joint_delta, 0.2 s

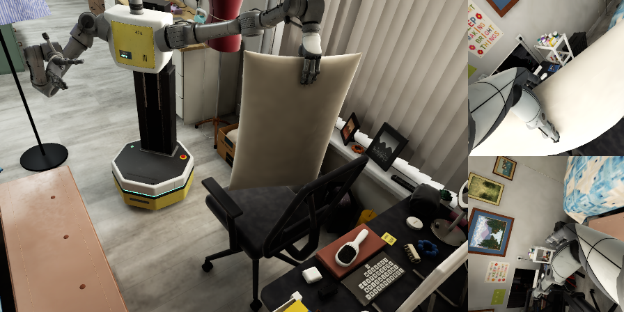R joints 34 30 -5 122 -127 57 -65, 587 -36 1176, 20 96 17, 92 -13 -36, 104, tips 9 -10 133, 25 112 135, 7 113 135, -11 113 131. L joints 104 103 -80 52 98 -85 -9, 452 838 1263, -5 -3 -100, -94 -34 5, 88, tips 9 9 133, 25 -96 136, 7 -96 136, -10 -94 132. Torso joints 680. Camera 1621 756 1774, -77 -9 -64, -19 98 10

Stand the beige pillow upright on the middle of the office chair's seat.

R499500500501500499500500 L461520483554491546599485t496467503i499520499m499511498r500505500
